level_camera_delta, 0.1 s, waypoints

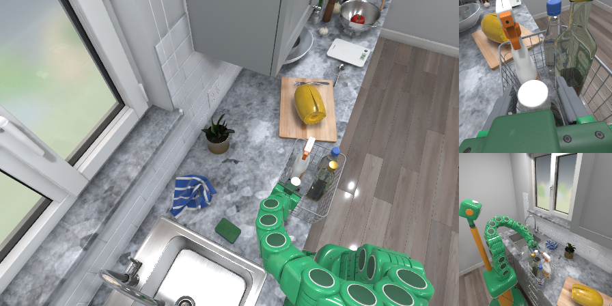R 231 971 419, 54 44 72, 80 0 -59, 60. Camera 1169, -2 87 49, 100 2 0

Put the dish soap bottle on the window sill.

R502501503500499500500
